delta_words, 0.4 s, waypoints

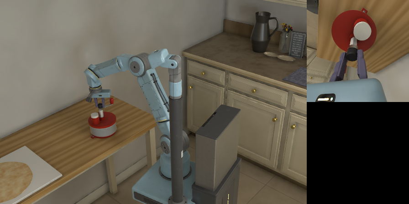R -357 1041 1784, 0 100 1, -100 0 5, 26. Base. Camera 1222, -2 50 86, 100 5 0

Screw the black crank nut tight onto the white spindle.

R right 5 down 2 away 10 cw 51 close 25
